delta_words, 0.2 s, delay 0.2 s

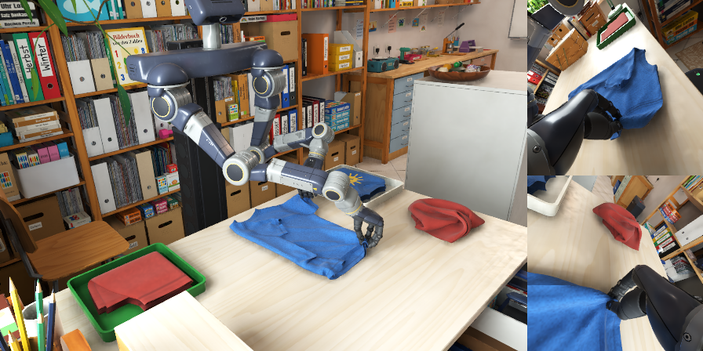R 286 684 1085, -1 100 0, 97 2 24, 2, tips 16 35 125, 22 52 126, 5 52 126, -13 47 122, -27 49 110. L 124 646 1359, 0 100 0, 56 0 83, 0, tips 16 -43 124, 23 -56 126, 3 -46 124, -12 -47 122, -28 -49 109. Base. Camera 717, -2 38 92, 100 5 0

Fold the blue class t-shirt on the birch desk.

R left 1 up 12 near 5 tipright 1 close 2t503535483i497478490m499490495r500500500l500500500 L left 26 up 25 near 23 tipaway 0t503468483i496519492m502506496r500499500l500499500 B500500500
